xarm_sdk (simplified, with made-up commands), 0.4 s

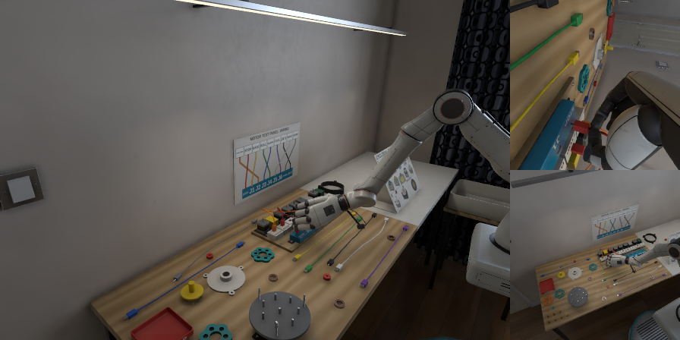R 765 172 79, 86 -6 -51, 9 99 4, 0, tips 24 55 155, 26 75 157, 9 62 102, -14 57 91, -30 56 82. Base. Camera 246 1157 717, 56 -75 -35, -80 -60 1
arm.set_servo_cartesian([765.3, 172.1, 78.7, 175.7, 59.1, 171.0])
arm.set_gripper_position(0)
arm.move_thumb(24.1, 55.3, 154.8)
arm.move_index(26.4, 75.3, 157.4)
arm.move_middle(9.1, 62.0, 101.8)
arm.move_ring(-13.9, 57.3, 90.8)
arm.move_little(-30.4, 56.2, 81.9)
base.move(0.0, 0.0, 0.0)

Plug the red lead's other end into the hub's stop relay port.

arm.set_servo_cartesian([764.7, 171.3, 68.2, 175.8, 59.0, 171.0])
arm.move_thumb(25.0, 60.0, 152.7)
arm.move_index(27.2, 70.3, 155.0)
arm.move_middle(9.0, 61.9, 100.7)
arm.move_ring(-13.9, 57.7, 89.7)
arm.move_little(-29.7, 56.4, 81.3)
base.move(-0.2, 0.0, 0.0)
